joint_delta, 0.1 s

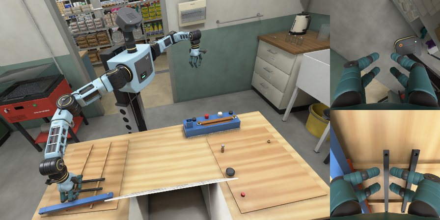R joints 100 127 -119 67 -87 68 5, 50 -728 17, 0 0 -100, -44 90 0, 17, tips 19 -17 109, 19 16 109, -19 16 109, -19 -17 110. L joints 94 86 -80 125 -82 101 -65, 363 339 234, 0 0 -100, -26 -97 0, 24, tips 18 20 131, 19 -20 131, -19 -19 131, -19 20 131. Torso joints 718. Base. Camera 720 -883 770, -40 70 -60, 90 40 -14

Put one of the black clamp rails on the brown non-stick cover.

R500503498504500498501501t500500500i500500500m500500500r500500499 L500500500500500500500499i500500500m500500500r500499500 B500500500
